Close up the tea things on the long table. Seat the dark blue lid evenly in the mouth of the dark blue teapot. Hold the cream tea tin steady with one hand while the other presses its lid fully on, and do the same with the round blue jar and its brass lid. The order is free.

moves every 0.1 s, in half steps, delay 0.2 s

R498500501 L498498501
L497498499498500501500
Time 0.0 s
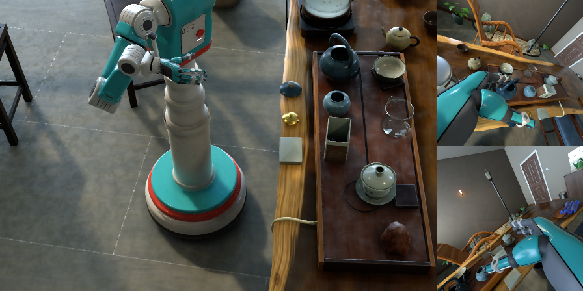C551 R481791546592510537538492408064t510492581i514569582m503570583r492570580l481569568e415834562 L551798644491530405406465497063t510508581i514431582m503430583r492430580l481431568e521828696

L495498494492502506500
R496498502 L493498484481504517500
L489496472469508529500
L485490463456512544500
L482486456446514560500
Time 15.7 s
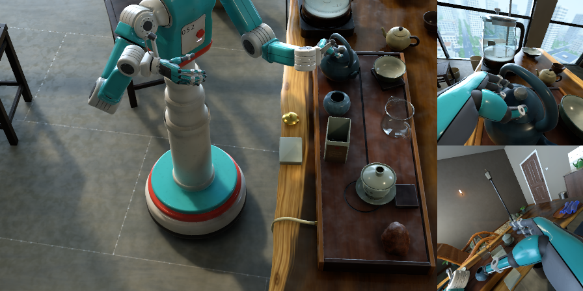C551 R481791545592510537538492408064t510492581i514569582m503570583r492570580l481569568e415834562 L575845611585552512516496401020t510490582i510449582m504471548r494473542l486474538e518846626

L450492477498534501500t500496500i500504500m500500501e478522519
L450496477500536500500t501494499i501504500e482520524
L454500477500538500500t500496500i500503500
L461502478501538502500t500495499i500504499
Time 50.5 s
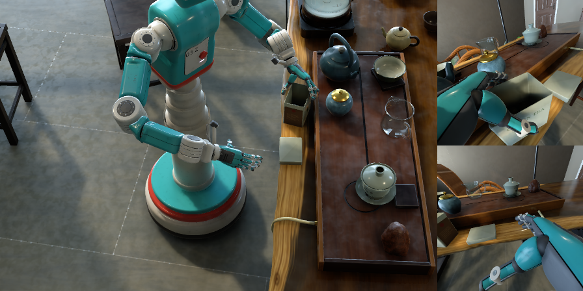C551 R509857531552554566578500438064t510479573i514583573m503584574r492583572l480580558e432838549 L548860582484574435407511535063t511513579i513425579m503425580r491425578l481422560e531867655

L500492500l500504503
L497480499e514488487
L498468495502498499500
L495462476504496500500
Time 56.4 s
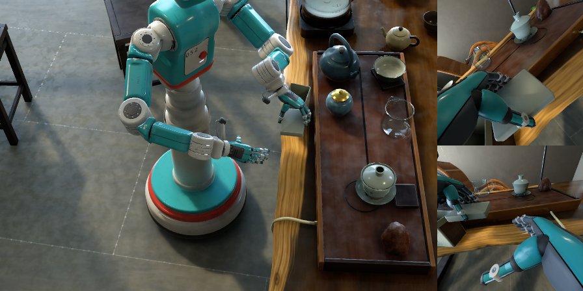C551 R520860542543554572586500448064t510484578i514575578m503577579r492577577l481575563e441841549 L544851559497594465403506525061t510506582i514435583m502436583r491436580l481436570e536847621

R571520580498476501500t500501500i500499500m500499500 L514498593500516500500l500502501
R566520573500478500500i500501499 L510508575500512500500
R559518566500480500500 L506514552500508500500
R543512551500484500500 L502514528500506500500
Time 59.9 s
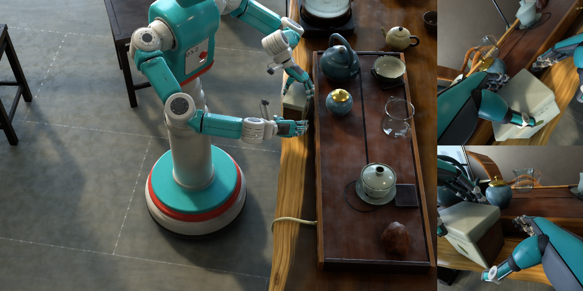C551 R542867565523555580596500472064t510486578i514575578m503575579r492577577l481575563e465844556 L547858580494595469407507537061t510506582i515435583m503436583r492436580l482436570e542854642

hold
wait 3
R499500512
R502504523
R504508533
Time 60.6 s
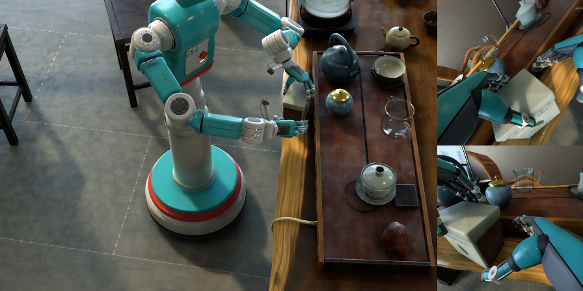C551 R542867566523555580596500472064t510486578i514575578m503575579r492577577l481575563e465844557 L547858580494595469407507537061t510506582i514435583m502436583r492436580l481436570e542854642

R506510537
R505506531
R502504519
R498500510
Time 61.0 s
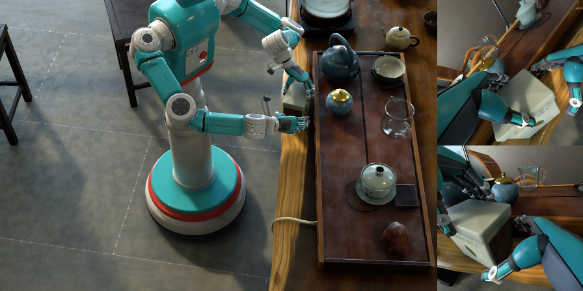C551 R544869573523555580596500472064t510486578i514575578m503575579r492577577l481575563e466845557 L547858580494595469407507537061t510506582i514435583m502436583r492436580l481436570e542854642

Lt497487502i501506501r500502500
R496498502
Rt500503502i500496503m500495503r500493503l500494504
Rt500511504i500489504m500489503r500487503l500492506
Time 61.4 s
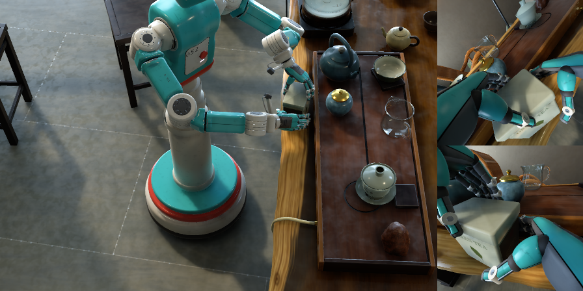C551 R544870573523555580596500472064t510486578i514575579m503575579r492576577l481574564e466846558 L547858580494595469407507537061t510506582i514435583m502436583r492436580l481436570e542854642

Ri500488504m500489503
Ri500499501m500498501r500496501
Rt500501500i500501500m500505499r500501500
Rt500505500i500496501m500504499
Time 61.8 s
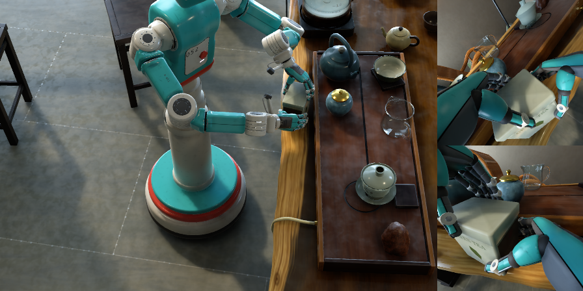C551 R544870573523555580596500472064t510495582i514570582m503567583r492565580l481566569e466846558 L547858580494595469407507537061t509507581i515435583m502436583r492436580l481436570e542854642

Rt500506501i499489503m500501500 Lt499487502i500505501m501504501r499502500
Rt500507502i500488503m500496501r500499500
Rt500513503i500489502m500493501r500494500l500496502 L498500501t501486503i500504501m501503501
Rt500515503
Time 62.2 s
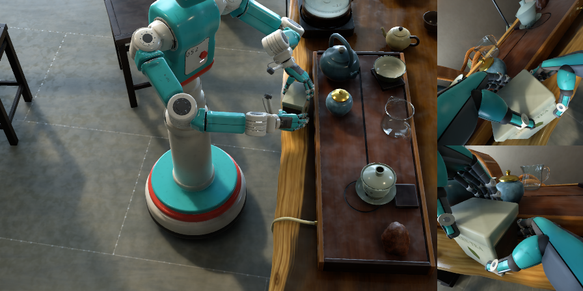C551 R544870573523555580596500472064t510494581i513567583m503569582r492566580l481565569e466845558 L547858580494595469407506537061t509508581i515436583m503436583r491436580l482436570e542854642

Rt500517503i500492501r500496500
Rt500516503i500492501 Lt503481503i500505501m500503500l499500500
L498506501t503469501i499512501m499507499r500503500l499501500
L498512501t504458497i499518500m499510499r500505501l499502501
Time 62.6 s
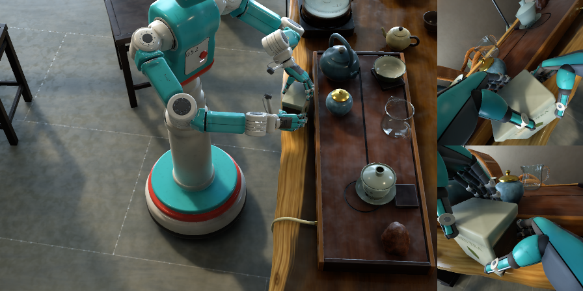C551 R544869573523555580596500472063t510493581i514567583m503563583r492562580l481562571e466845558 L547858580494595469407507537062t509508581i515436583m503436584r491436580l481436570e542854642

L498514501i499519500
L500514500t503459496m500511499r500506501
L500514500
L500516500r500505500
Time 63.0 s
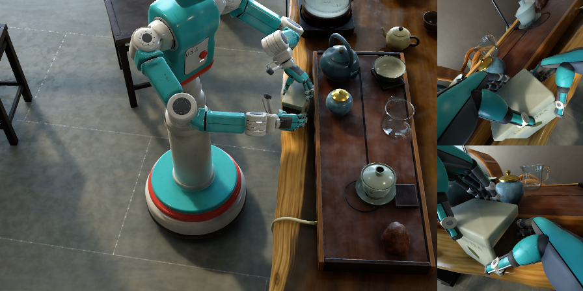C551 R544869573523555580596501472063t509493581i513568583m503563583r492562580l481561571e466845558 L547858580495595469408507537059t510506582i514436583m503437583r491436580l481435570e542854643

Rt502516503r500498500 L499516498t502458495i499519500m500510499l500502501
L499518498
hold
Lr501506501
hold
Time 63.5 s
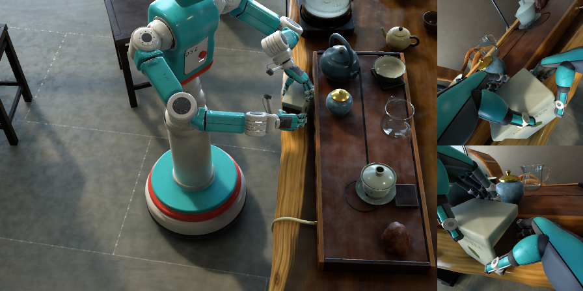C551 R544869573523555580596501472063t510493582i513568583m503564583r492562580l481561571e466845558 L547859581495595469408507537059t511506581i515437583m503436582r492436580l482434569e542855643

L500518500
R500500504499500498500
L499518498
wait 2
R499500503500500500500
hold
